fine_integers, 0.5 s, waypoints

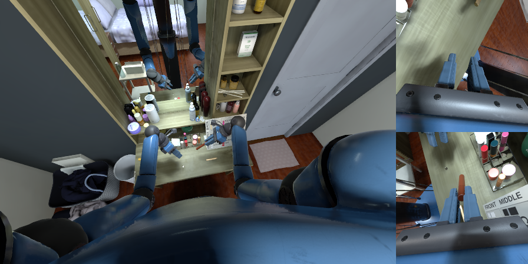R 460 -140 171, 0 68 -73, 97 -17 -16, 13. L 436 46 121, -31 -48 -82, -80 -34 50, 24. Base. Camera 97 -13 893, 52 -10 -85, -19 -98 0
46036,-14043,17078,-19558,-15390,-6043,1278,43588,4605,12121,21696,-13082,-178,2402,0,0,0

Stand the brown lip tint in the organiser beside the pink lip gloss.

52663,-7378,16490,-21526,-20116,-2437,0,40560,16840,7751,27460,-6677,-293,2402,-13,-16,1
